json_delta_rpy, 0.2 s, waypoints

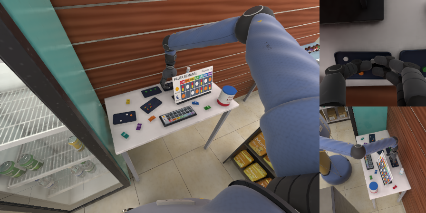R 929 -267 11, 0 0 -100, -11 99 0, 1, tips 0 -13 158, 15 13 160, -15 9 159. Base. Camera 136 -22 685, 66 -14 -74, -21 -98 0

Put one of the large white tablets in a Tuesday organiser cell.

{"arm": {"position": {"x": 0.1, "y": 0.4, "z": 7.5}, "grip": 0.00, "thumb": {"thumb_x": 0.0, "thumb_y": 1.0, "thumb_z": -0.4}, "index": {"index_x": 0.0, "index_y": -1.9, "index_z": -0.9}, "middle": {"middle_x": 0.0, "middle_y": -0.2, "middle_z": -0.5}}, "base": {"forward": 0.0, "left": 0.2, "turn_left": 0.0}}
